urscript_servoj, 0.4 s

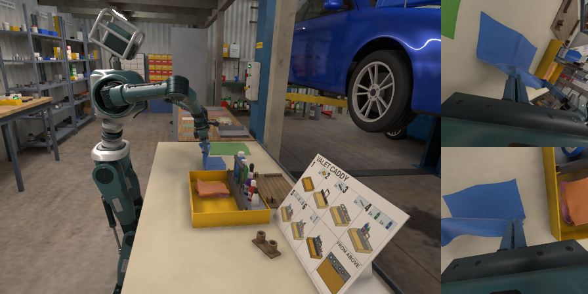R joints 104 30 -123 107 81 -59 78, 468 -127 128, 21 -1 -98, 0 -100 1, 3. L joints 68 43 -87 92 -77 44 -134, 495 70 111, 10 -67 -74, 12 -73 68, 2. Torso joints 492. Base. Camera 306 -1448 588, 17 93 -31, 99 -16 4
servoj([1.8108, 0.5299, -2.1518, 1.8607, 1.4120, -1.0282, 1.3698]) # right
rq_move(248) # right
servoj([1.1950, 0.7450, -1.5267, 1.6129, -1.3481, 0.7716, -2.3466]) # left
rq_move(250) # left
set_torso([0.492])
set_base([0.000, 0.000, 0.0000])

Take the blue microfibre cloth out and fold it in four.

servoj([1.7407, 0.5424, -2.2051, 1.9873, 1.1794, -1.0037, 1.5803]) # right
rq_move(255) # right
servoj([1.1464, 0.7672, -1.5695, 1.6779, -1.4094, 0.7363, -2.3456]) # left
rq_move(254) # left
set_torso([0.494])
set_base([0.000, 0.000, 0.0001])
